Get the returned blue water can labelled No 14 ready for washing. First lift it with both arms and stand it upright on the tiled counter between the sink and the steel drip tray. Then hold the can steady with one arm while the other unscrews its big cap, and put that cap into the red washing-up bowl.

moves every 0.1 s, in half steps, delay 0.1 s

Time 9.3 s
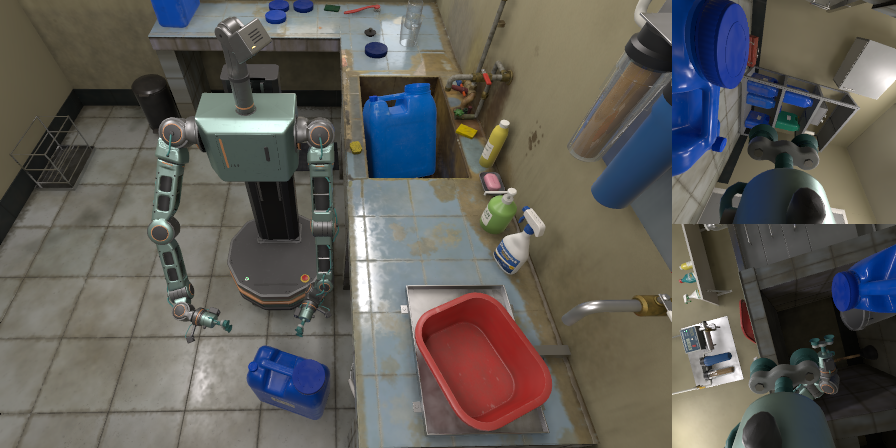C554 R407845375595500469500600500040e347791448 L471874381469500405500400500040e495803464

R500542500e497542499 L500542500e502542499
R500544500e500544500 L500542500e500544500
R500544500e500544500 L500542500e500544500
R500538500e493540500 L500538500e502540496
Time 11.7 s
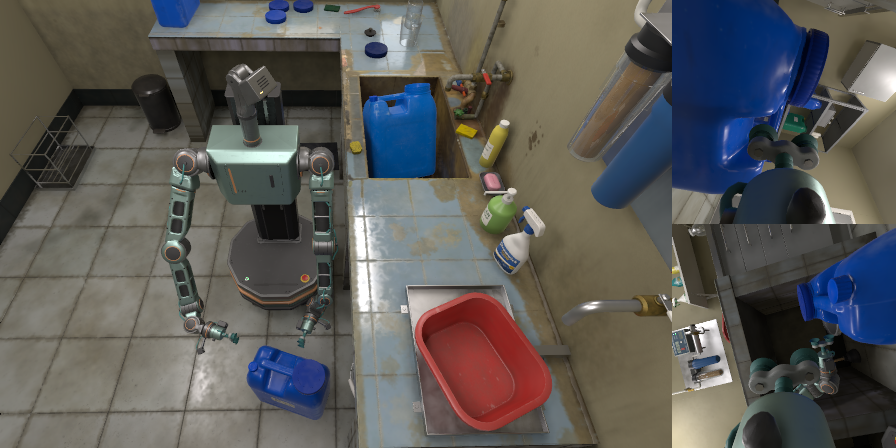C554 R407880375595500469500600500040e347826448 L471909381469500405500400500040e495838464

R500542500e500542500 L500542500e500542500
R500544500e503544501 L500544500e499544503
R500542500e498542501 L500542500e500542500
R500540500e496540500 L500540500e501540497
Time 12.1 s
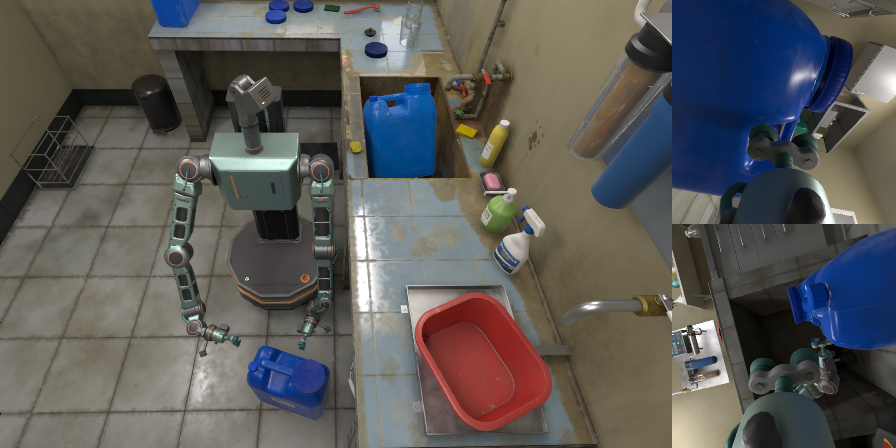C554 R407889375595500469500600500040e347835448 L471918381469500405500400500040e495847464

R500540500e502542499 L502542499e500542500
R502540499e500542500 L500542500e500542500
R502540499e497540499 L498540501e501540497
R498542501e501542502 L500542500e500542500
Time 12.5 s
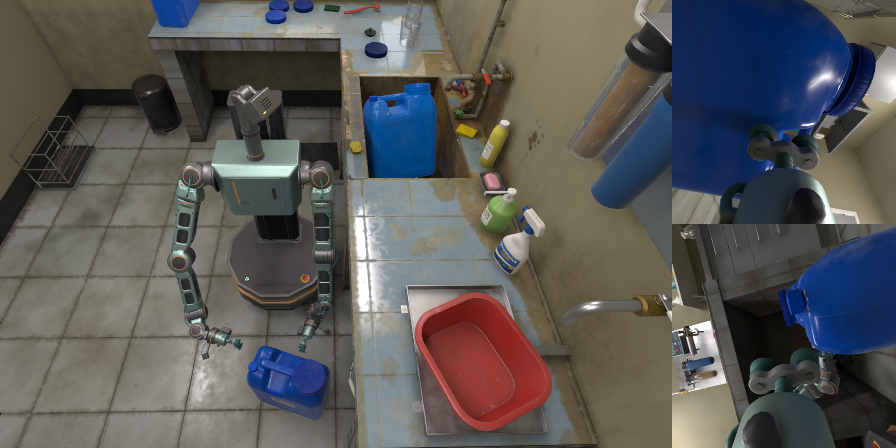C554 R407898375595500469500600500040e347844448 L471927381469500405500400500040e495856463

R500542500e501542502 L500542500e501542502
R500542500e498542501 L500540500e500542500
R500542500e500542500 L502542499e500542500
R500544500e503544501 L500544500e499544503
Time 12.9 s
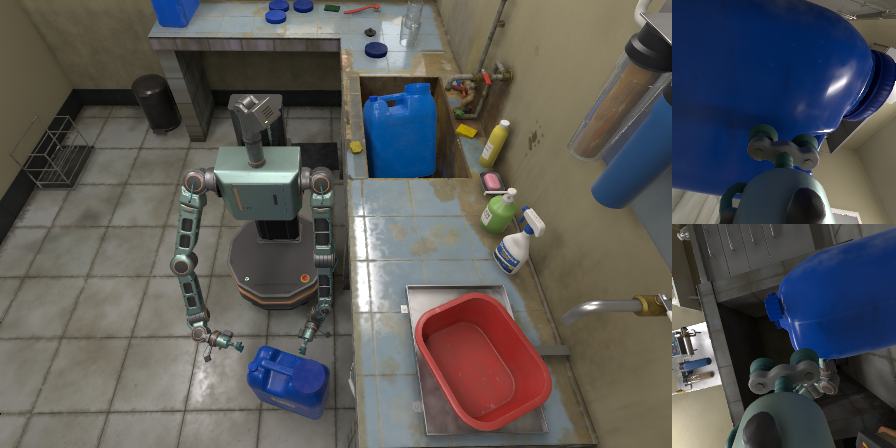C554 R407907375595500469500600500040e347853448 L471936381469500405500400500040e495865464

R500540500e500542500 L498542501e500542500
R500540500e497540499 L500540500e502540499
R500542500e498542501 L502542499e502542499
R500542500e497542499 L500542500e502542499
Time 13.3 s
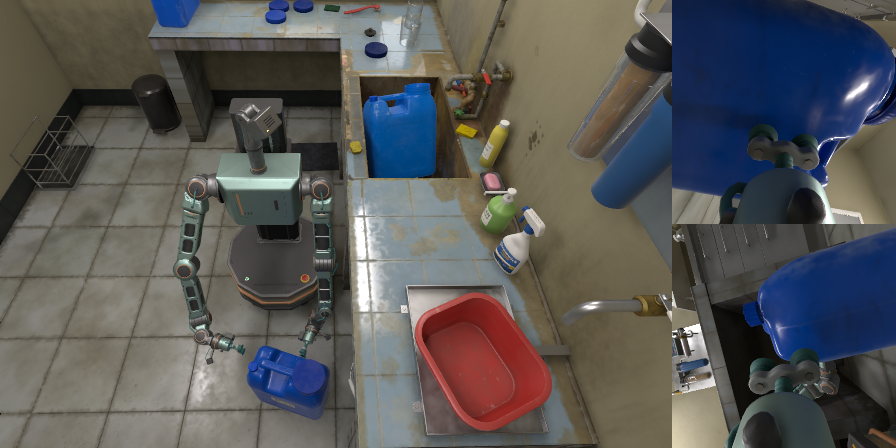C554 R407916375595500469500600500040e347862448 L471945381469500405500400500040e495874464

R500542500e500542500 L500542500e502542499
R500542500e500542500 L500542500e500542500
R501542502e503542501 L500544500e498542501
R500542500e501542502 L500542500e498542501
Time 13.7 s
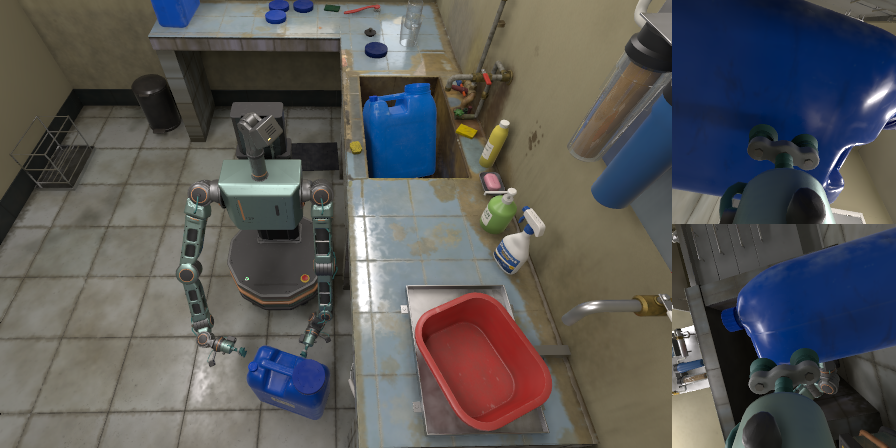C554 R407925375595500469500600500040e347871448 L471954381469500405500400500040e495883464

R500540500e497540499 L500538500e502540499
R500538500e495540499 L500538500e502540496
R500534500e489536497 L500536500e506538490
R500528500e484530496 L500528500e507532484
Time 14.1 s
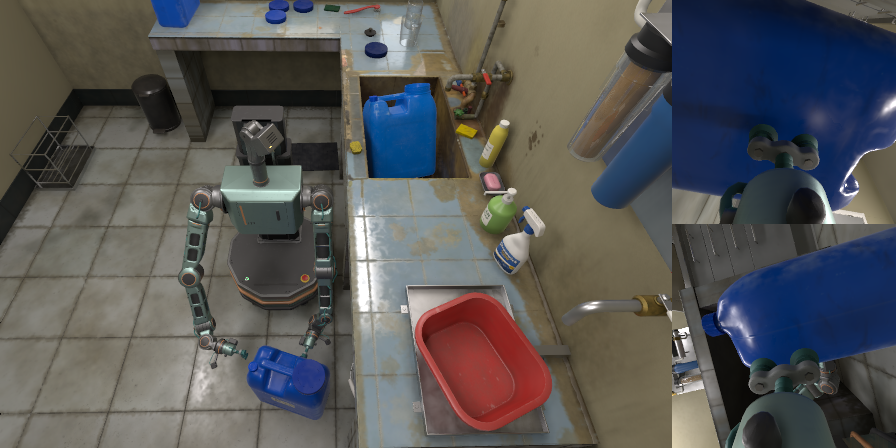C554 R407933375595500469500600500040e346879448 L471963381469500405500400500040e495892463

R500520500e489520497 L500518500e504522491
R498512501e497512499 L500510500e502512499
Le499504503
hold
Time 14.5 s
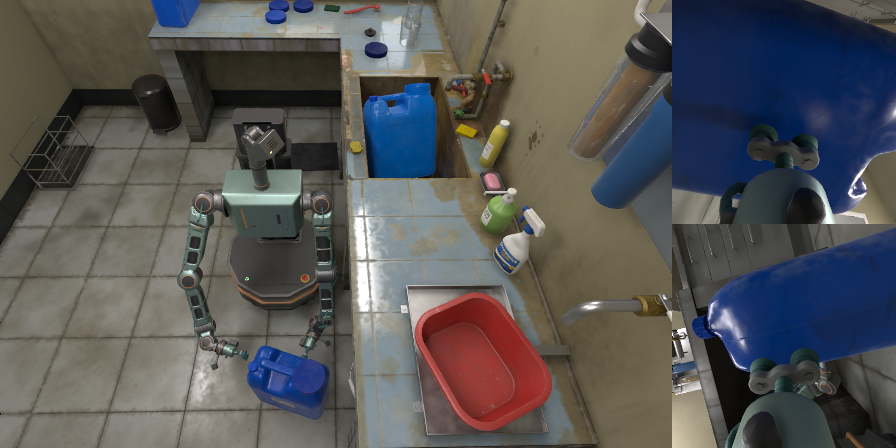C554 R407936375595500469500600500040e344882448 L471965381469500405500400500040e496895461

hold
hold
R513500495500500500460 L485494495500500500460e493488481
R527500491 L472486489e486478462
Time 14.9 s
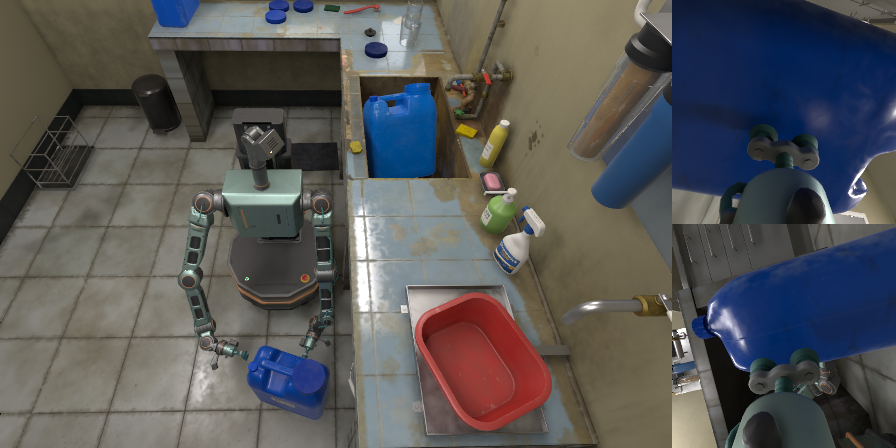C554 R408936375595500469500600500040e346882448 L470965381469500405500400500040e496894460

R536500486 L465480484e483474459
R538500486 L465480484
R534498487 L471484482
R527500491 L484492484
